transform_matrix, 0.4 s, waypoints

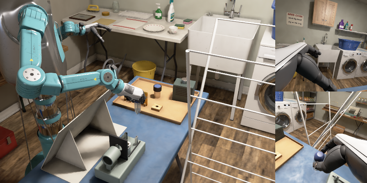R 427 -429 220, 29 39 -87, 81 -59 1, 13, tips 15 27 124, 15 65 125, 7 45 63. L 409 167 332, 77 -34 -54, -55 -78 -30, 96, tips 15 12 123, 21 -106 124, 4 -106 125. Base. Camera 123 -1422 909, 25 82 -52, 96 -29 0
right matrix: 0.508 0.810 0.294 0.427 0.710 -0.587 0.390 -0.429 0.489 0.010 -0.872 0.220; gripper: 0.013; thumb: 0.015 0.027 0.124; index: 0.015 0.065 0.125; middle: 0.007 0.045 0.063
left matrix: 0.319 -0.552 0.770 0.409 -0.527 -0.779 -0.340 0.167 0.788 -0.298 -0.540 0.332; gripper: 0.096; thumb: 0.015 0.012 0.123; index: 0.021 -0.106 0.124; middle: 0.004 -0.106 0.125
base: 0.000 0.000 0.000

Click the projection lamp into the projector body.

right matrix: 0.134 0.987 0.083 0.358 0.865 -0.157 0.477 -0.511 0.484 0.007 -0.875 0.199; gripper: 0.000; thumb: 0.018 0.052 0.115; index: 0.019 0.040 0.116
left matrix: 0.321 -0.551 0.770 0.409 -0.527 -0.780 -0.338 0.167 0.787 -0.298 -0.541 0.331
